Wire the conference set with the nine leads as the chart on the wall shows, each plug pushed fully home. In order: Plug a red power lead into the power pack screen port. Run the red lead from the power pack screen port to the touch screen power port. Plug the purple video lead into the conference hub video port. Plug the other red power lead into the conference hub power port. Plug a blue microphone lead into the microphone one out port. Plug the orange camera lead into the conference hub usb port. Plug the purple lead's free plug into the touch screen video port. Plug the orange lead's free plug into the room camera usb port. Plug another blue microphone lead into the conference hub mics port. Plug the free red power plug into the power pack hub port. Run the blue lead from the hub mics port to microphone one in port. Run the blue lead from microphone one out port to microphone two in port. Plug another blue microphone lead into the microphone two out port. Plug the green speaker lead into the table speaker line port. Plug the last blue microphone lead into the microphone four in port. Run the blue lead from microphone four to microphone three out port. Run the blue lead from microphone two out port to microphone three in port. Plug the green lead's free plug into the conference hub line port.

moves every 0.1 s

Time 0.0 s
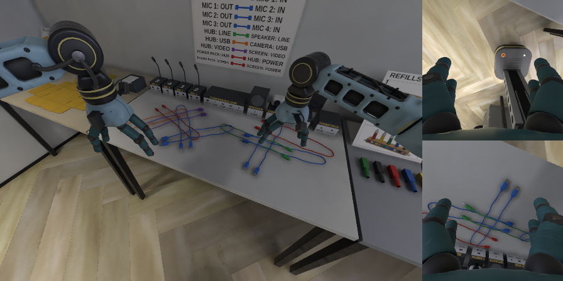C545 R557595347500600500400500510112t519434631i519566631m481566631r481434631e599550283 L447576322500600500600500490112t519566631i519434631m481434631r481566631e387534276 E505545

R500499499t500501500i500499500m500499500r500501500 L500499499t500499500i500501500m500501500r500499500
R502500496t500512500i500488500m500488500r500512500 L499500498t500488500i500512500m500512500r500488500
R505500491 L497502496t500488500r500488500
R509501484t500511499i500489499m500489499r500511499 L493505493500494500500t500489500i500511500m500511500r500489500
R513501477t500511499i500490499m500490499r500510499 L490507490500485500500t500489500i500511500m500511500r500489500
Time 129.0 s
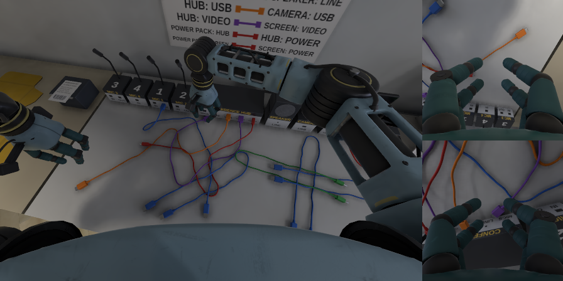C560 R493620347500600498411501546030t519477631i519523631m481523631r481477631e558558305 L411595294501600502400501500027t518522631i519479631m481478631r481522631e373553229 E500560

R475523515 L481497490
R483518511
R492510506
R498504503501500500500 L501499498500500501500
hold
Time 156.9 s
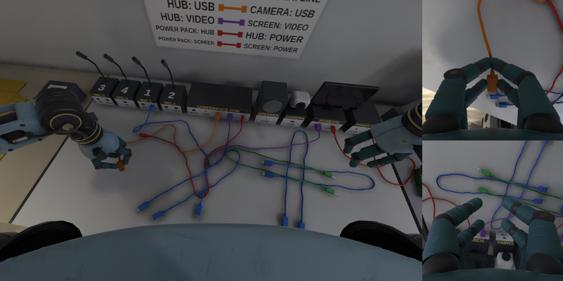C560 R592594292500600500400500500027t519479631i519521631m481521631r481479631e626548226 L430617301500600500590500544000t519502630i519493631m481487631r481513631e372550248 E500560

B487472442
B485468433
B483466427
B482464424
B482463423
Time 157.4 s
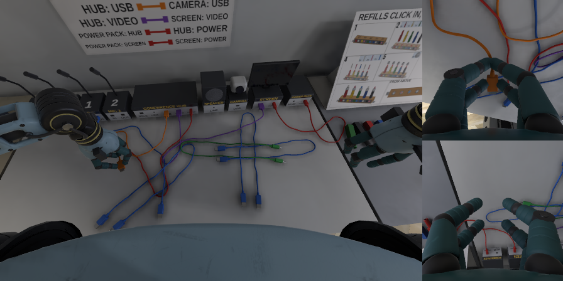C560 R592595292500600500400500500027t519479631i519521631m481521631r481479631e624549228 L429617301500600500590500544000t519502630i519493631m481487631r481513631e370550247 E500560

B483464425
B484467430
B486471437
R498499499500500500500 B489475447
B491480459
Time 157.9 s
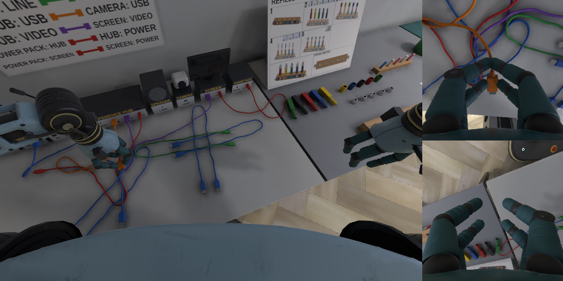C560 R592595292499600500400499500027t519479631i519521631m481521631r481479631e624549227 L429617301500600500590500544000t519502630i519493631m481487631r481513631e371550250 E500560

R498499500 B494486472
B497493486
hold
hold
hold
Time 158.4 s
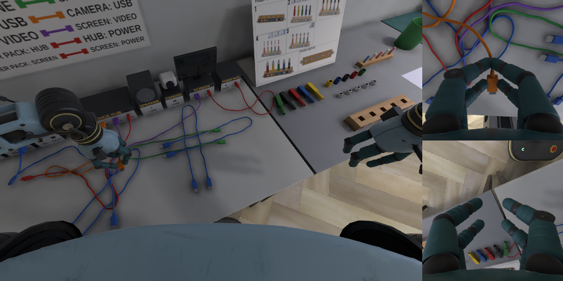C560 R592595292500600500400500500027t519479631i519521631m481521631r481479631e626548224 L429617301500600500590500544000t519502630i519493631m481487631r481513631e373550251 E500560

hold
hold
hold
hold
hold
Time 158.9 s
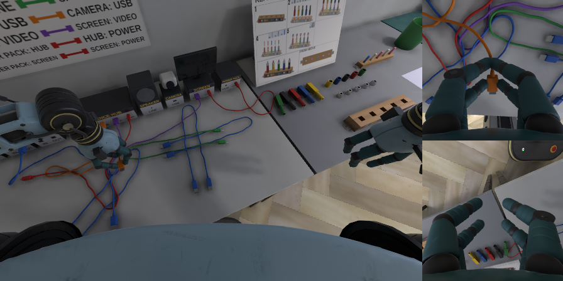C560 R592595292500600500400500500027t519479631i519521631m481521631r481479631e626549224 L429617301500600500590500544000t519502630i519493631m481487631r481513631e373550251 E500560

hold
hold
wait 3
L503500504500493500500
L507500510500485500500
L512499518500473500500
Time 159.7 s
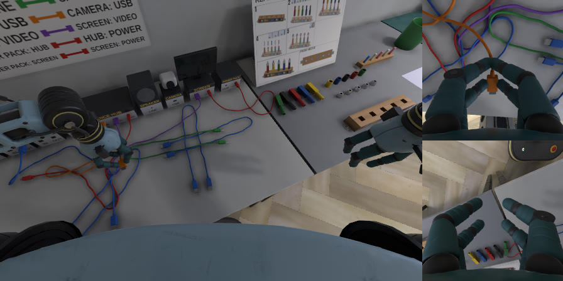C560 R592595292500600500400500500027t519479631i519521631m481521631r481479631e626549224 L430617302500600500586500551000t519502630i519493631m481487631r481513631e373549253 E500560

L517499523500464500500
L520499529501456500500
L523499532501451500500
L524499534501448500500e520496541
L525499535501446500500e523494541
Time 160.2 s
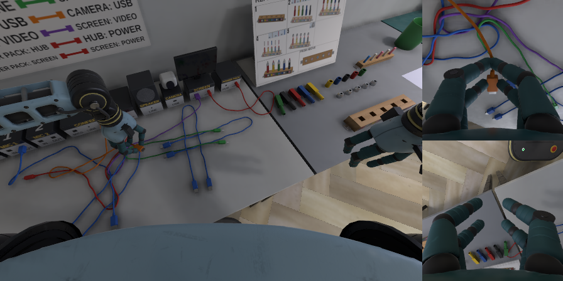C560 R592595292500600500400500500027t519479631i519521631m481521631r481479631e626549224 L439617315500600500539500592000t519502630i519493631m481487631r481513631e379548269 E500560

L525499535501446500500
L525499536501446500500
L525498535501446500500
L524498535501446500500
L524499535501446500500
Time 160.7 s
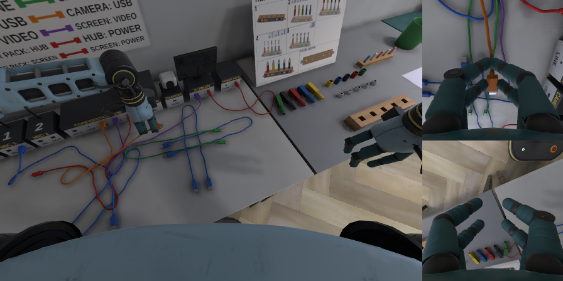C560 R592594292500600500400500500027t519479631i519521631m481521631r481479631e626549224 L449616330499600499460500592000t519502630i519493631m481487631r481513631e390547285 E500560

L524499535501446499500
L524499535501446499500
L524499535501446500500e534500525
L523500535501446500500e534501523
L522501536501447500500e536501521
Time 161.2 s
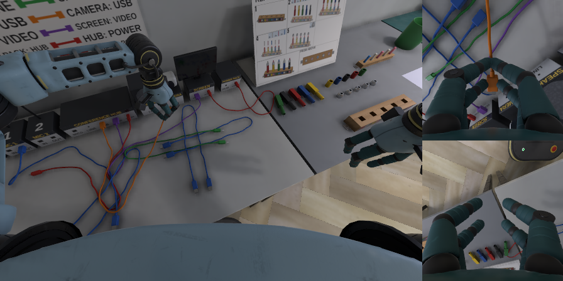C560 R592595292500600500400500500027t519479631i519521631m481521631r481479631e626548224 L460616346500600499406500535000t519502630i519493631m481487631r481513631e404548296 E500560

L520503537501446500500
L517505537501448500500
L510514533502458500500
L502523527502471500500t500469476
L497530517502484500500
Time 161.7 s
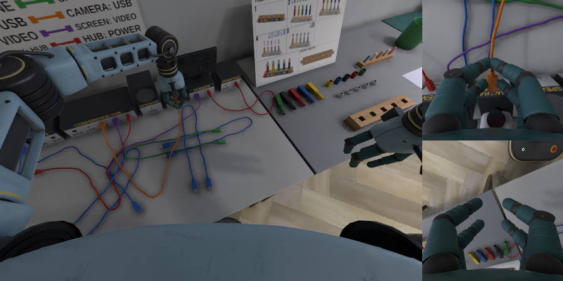C560 R592595292500600500400500500027t519479631i519521631m481521631r481479631e625548223 L467621361500600499405500467000t519502630i519493631m481487631r481513631e419551303 E500560

L495531509501493500500
L496527503
L497520501
L498511500
L499505499
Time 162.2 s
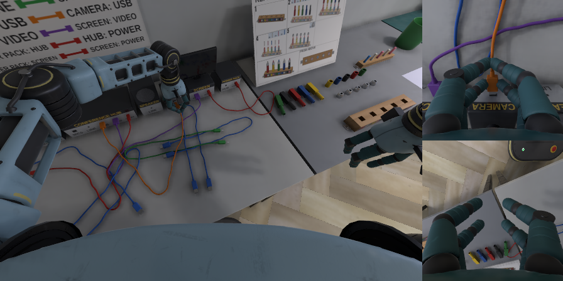C560 R592595292500600500400500500027t519479631i519521631m481521631r481479631e626548223 L466631364500600499408500461000t519502630i519493631m481487631r481513631e423557303 E500560

hold
hold
hold
hold
hold
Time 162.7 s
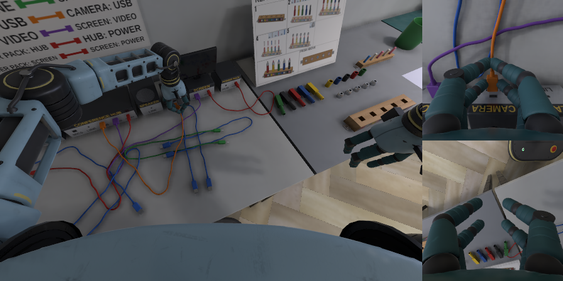C560 R592595292500600500400500500027t519479631i519521631m481521631r481479631e626548223 L466632364500600500408500462000t519502630i519493631m481487631r481513631e423557303 E500560

hold
L498499500500501500500
L498499500499501499500
L497499500499502499500
L497499500
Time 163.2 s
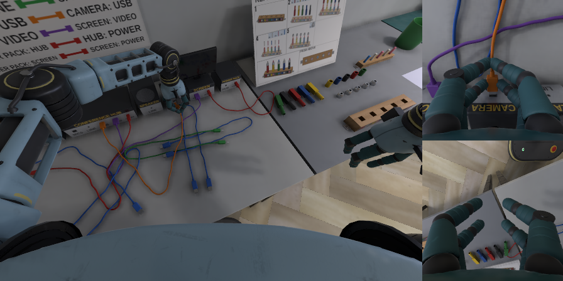C560 R592595292500600500400500500027t519479631i519521631m481521631r481479631e626548223 L466632364501600499407500463000t519502630i519493631m481487631r481513631e423557303 E500560

L497499502
L497499504
L497500505
L496500505
L496500506500500500500
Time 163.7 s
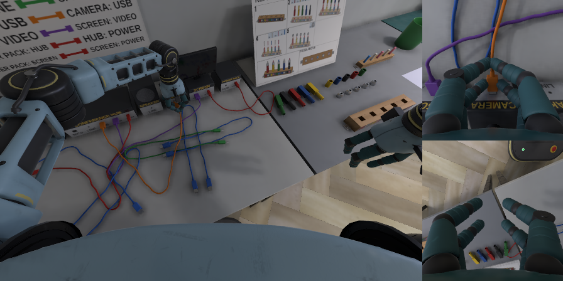C560 R592595292499600500400499500027t519479631i519521631m481521631r481479631e625549224 L465632366501600498407500464000t519502630i519493631m481487631r481513631e424558304 E500560

L495499507
L495500509
L495500509
L495500508
hold
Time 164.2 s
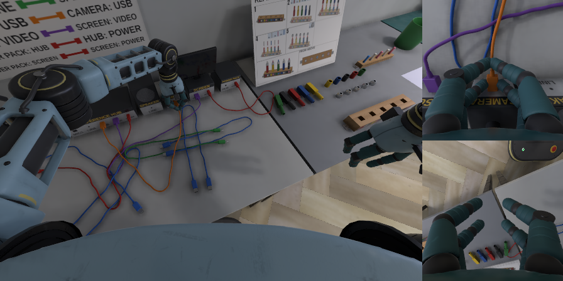C560 R592595292499600500400499500027t519479631i519521631m481521631r481479631e625549225 L464632368501600497407500464000t519502630i519493631m481487631r481514631e427558305 E500560

hold
hold
hold
Lt500470476r500456463
L497501504t500480485i500534473m500536476r500464476
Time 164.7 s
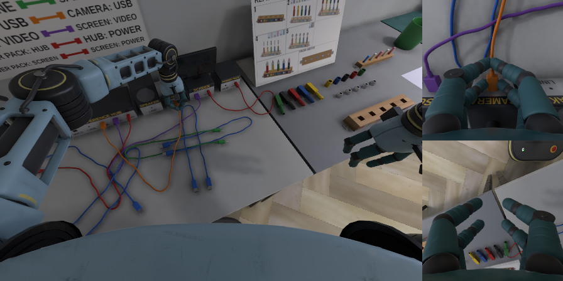C560 R592595292499600500400499500027t519479631i519521631m481521631r481479631e625549225 L464631368501600497407500464000t519502630i519493631m481487631r481514631e427558305 E500560

Lt500502497i500509493m500513493r500487493
Lt500518501i500487500m500493500r500506500
Lt500520501i500484501m500490500r500509500
L498499501t500517502i500484502m500490501r500509501
L500489496502500500500t500507501m500494501r500508501
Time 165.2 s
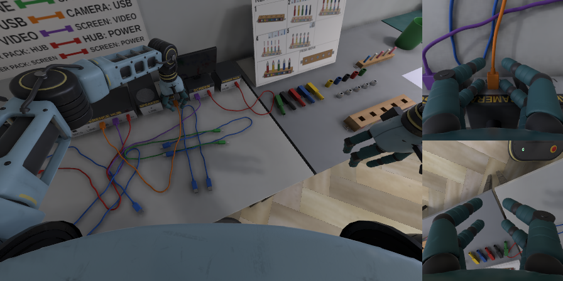C560 R592595292500600500400500500027t519479631i519521631m481521631r481479631e625548224 L464632368501600498407500463025t519522631i519481631m481479631r481519631e427558304 E500560

L500479492503500501500m500498500r500508500
L504467483t500499500
L508461472501501500500r500500499
L509464455500504500500r500497500
L507471440500508500500
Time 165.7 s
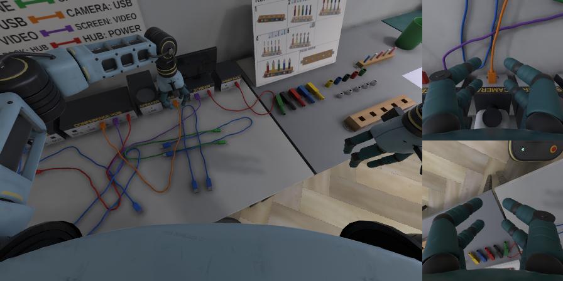C560 R592595292499600500400499500027t519479631i519521631m481521631r481479631e625548223 L466619360500600502406500465030t519523631i519477631m481477631r481525631e417551302 E500560

L502482429499512500500
L498490425499514500500e459490478
L495497423498514500500e464493478
L493502423498514500500e467496477
L493510424498514500500e471500478
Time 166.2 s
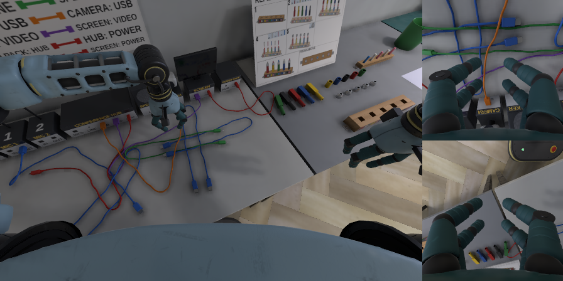C560 R592595292499600500400499500027t519479631i519521631m481521631r481479631e626549224 L466615333500600503402500481030t519523631i519477631m481477631r481523631e400546293 E500560

L494517427498515500500
L496524435498513500500
L498528445498512500500
L499528458e493526492
L499522472e494536490
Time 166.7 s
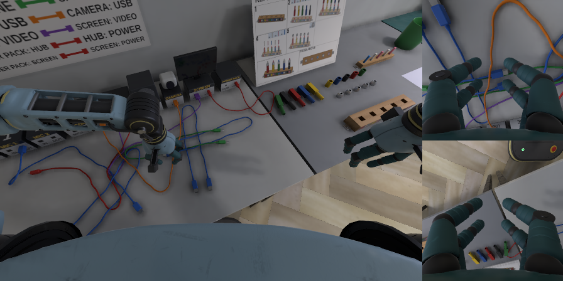C560 R592595292499600500400499500027t519479631i519521631m481521631r481479631e626549224 L464624304500600502400500501030t519523631i519477631m481477631r481523631e392551287 E500560

L499514484e495531491
Le497518494
L499502497
hold
hold
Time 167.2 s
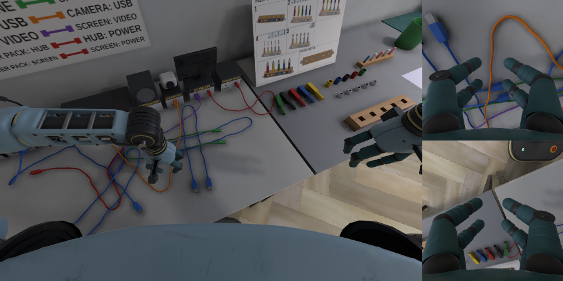C560 R592595292500600500400500500027t519479631i519521631m481521631r481479631e626549224 L464628300500600501400500502030t519523631i519477631m481477631r481523631e391559284 E500560

L500509501499500500500
L501518502
L501524503
L502524503
L501519503
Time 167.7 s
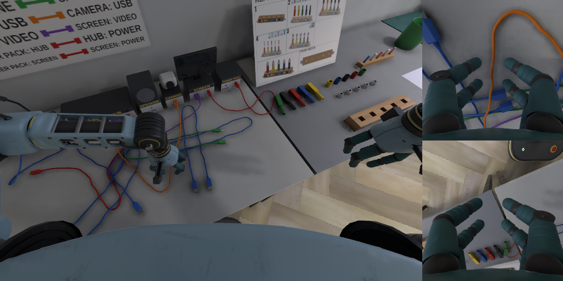C560 R592595292500600500400500500027t519479631i519521631m481521631r481479631e626549224 L465636301500600500400500502030t519523631i519477631m481477631r481523631e392562285 E500560

L501513501
hold
hold
hold
Lt500495500i500505500m500505500r500495500
hold
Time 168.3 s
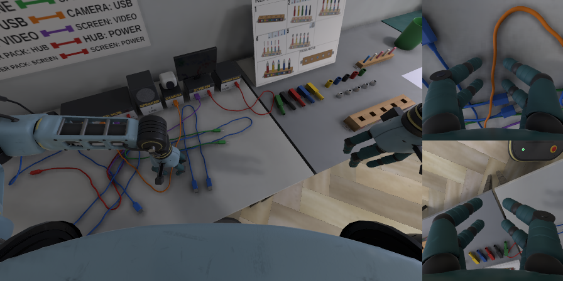C560 R592595292500600500400500500027t519479631i519521631m481521631r481479631e626549224 L465638302500600500400500502026t519520631i519479631m481479631r481521631e393563285 E500560

Lt500495500i500505500r500495500
Lt500495500i500505500m500505500r500495500
Lt500495500i500505500r500495500
Lt500495500i500505500m500505500r500495500
Lt500495500i500505500m500505500r500495500
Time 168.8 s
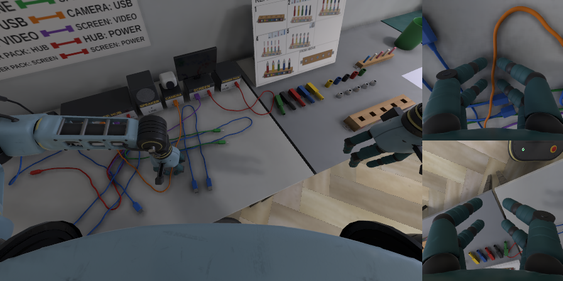C560 R592595292500600500400500500027t519479631i519521631m481521631r481479631e626549224 L465638302500600500400500502011t519513631i519486631m481485631r481514631e393563285 E500560

Lt500495500i500505500m500505500r500495500
Lt500495500i500505500m500505500r500495500
Lt500495500i500505500m500505500r500495500
Lt500495500i500505500m500505500r500495500
Lt500494500i500506500m500505500r500495500
